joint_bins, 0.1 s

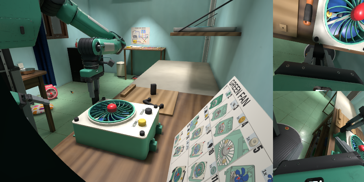R joints -20 6 -17 126 -126 91 -121, 268 -3 863, -13 81 -57, 60 52 61, 110. L joints 29 52 -59 132 50 -95 85, 359 219 882, 1 -1 -100, 30 -95 1, 33. Torso joints 730. Base. Camera 894 -204 1153, -53 76 -37, 82 57 -1

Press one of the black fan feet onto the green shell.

128 128 128 128 128 128 128 255 128 127 128 127 127 128 128 1 128 128 128 128
